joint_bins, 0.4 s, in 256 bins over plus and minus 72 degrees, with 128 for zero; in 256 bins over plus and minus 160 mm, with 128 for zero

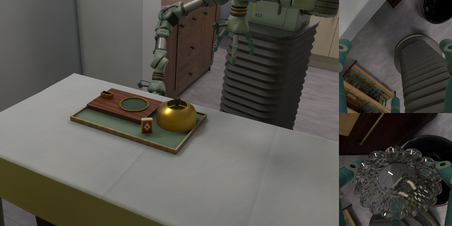R joints 33 60 -77 88 -133 26 4, 454 -359 531, 44 26 -86, -75 -42 -51, 101, tips 0 -60 146, 50 31 145, -49 29 146. L joints 103 19 -92 103 -113 109 -41, 451 34 931, 0 0 -100, 0 -100 0, 142, tips 0 82 147, 71 -41 147, -71 -41 147. Torso joints 265. Base. Camera 1640 657 1408, -69 -53 -49, -63 78 4

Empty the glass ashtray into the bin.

99 120 153 114 127 70 140 155 128 128 128 128 128 128 128 128 128 128 128 128 128 128 128 128 255 128 128 128 128 128 128 128 128 128 128 128 128 128
